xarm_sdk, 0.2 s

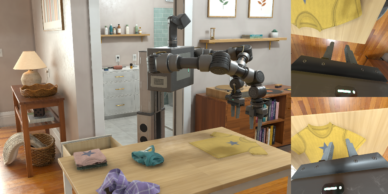R 621 -90 907, 0 0 -100, 92 -38 0, 39. L 460 75 918, -1 0 -100, -81 58 1, 35. Base. Camera 962 -1828 1445, -51 83 -21, 85 52 -1
right.set_servo_cartesian([620.8, -90.3, 907.3, 180.0, -0.1, 67.7])
right.set_gripper_position(300)
left.set_servo_cartesian([460.4, 75.0, 917.9, 179.5, -0.2, -125.7])
left.set_gripper_position(267)
base.move(0.0, 0.0, 0.0)

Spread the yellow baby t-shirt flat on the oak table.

right.set_servo_cartesian([630.4, -92.7, 882.8, 180.1, 0.0, 62.6])
right.set_gripper_position(269)
left.set_servo_cartesian([459.6, 35.9, 887.1, 179.9, 0.1, -123.0])
